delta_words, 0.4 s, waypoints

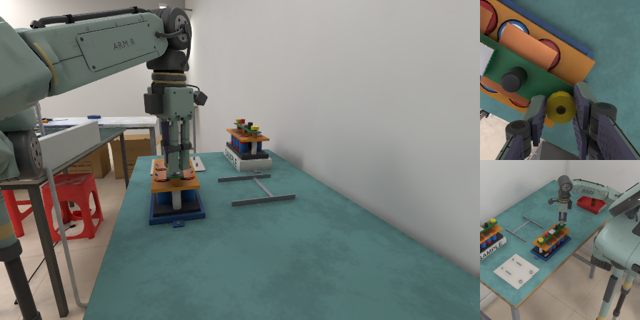R -135 152 484, 0 100 0, 73 0 -68, 25. Camera 284, 1 29 96, 100 -2 0

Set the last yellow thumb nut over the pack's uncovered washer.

R down 3 cw 6 close 6
